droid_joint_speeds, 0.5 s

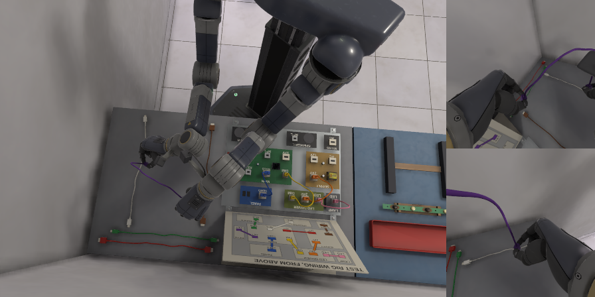R joints -36 37 0 71 -50 -100 124, 576 -59 171, 58 1 -82, 2 -100 0, 3, tips 16 33 124, 16 58 126, 6 44 66, -10 42 58, -21 41 53. L joints -11 43 12 95 1 -98 10, 580 139 271, 3 -25 -97, -100 -9 0, 2, tips 15 -35 124, 16 -60 125, 7 -44 65, -10 -42 58, -21 -41 52. Torso joints 649. Base. Camera 562 267 1206, -18 -15 -97, -67 75 1

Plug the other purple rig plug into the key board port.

[0.00, 0.01, 0.00, -0.02, 0.00, 0.00, 0.00, 1.00, 0.000, 0.000, 0.000, 0.000, 0.000, 0.000, 0.000, 0.000, 0.000, 0.000, 0.000, 0.000, 0.000, 0.000, 0.000, 0.00, 0.00, 0.00, -0.01, 0.00, 0.00, 0.00, 1.00, 0.000, 0.000, 0.000, 0.000, 0.000, 0.000, 0.000, 0.000, 0.000, 0.000, 0.000, 0.000, 0.000, 0.000, 0.000, 0.000, -0.139, -0.153, 0.611]
